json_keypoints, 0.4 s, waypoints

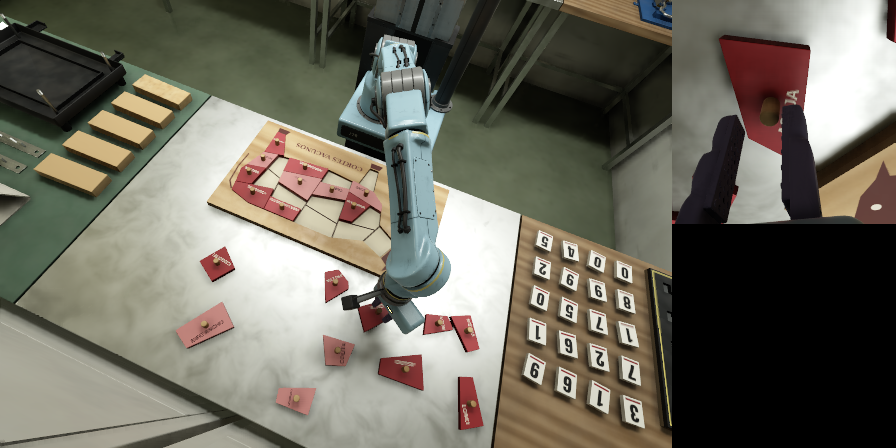R 739 202 40, 12 -8 -99, -58 -81 -1, 26. Base. Camera 960 121 697, -48 -10 -87, -38 92 10
{"arm": {"points": [724.4, 210.7, 159.1, 752.1, 220.4, 40.4, 725.2, 182.7, 40.2]}, "base": [0.0, 0.0, 0.000]}

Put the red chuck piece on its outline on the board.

{"arm": {"points": [726.3, 212.6, 147.9, 746.5, 211.7, 29.2, 734.7, 195.2, 29.1]}, "base": [0.0, -0.2, 0.000]}
